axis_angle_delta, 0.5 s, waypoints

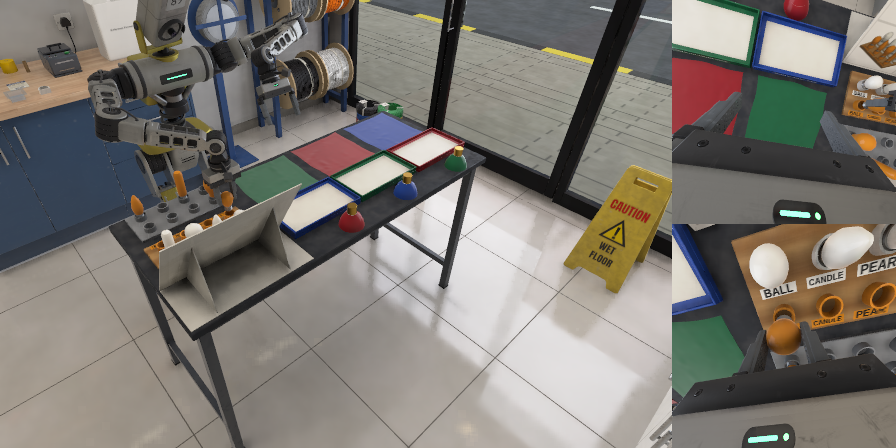R 495 -73 95, 1 0 -100, 1 -100 0, 44. L 419 229 266, 48 0 -88, 1 -100 0, 110. Base. Camera 1624 -572 967, -58 50 -64, 65 76 0

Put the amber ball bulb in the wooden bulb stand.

right position: -0.1 -0.1 -0.9; rotation: 0.57 0.80 -0.15 0.3; gripper: 3.9
base: 0.0 0.0 0.0
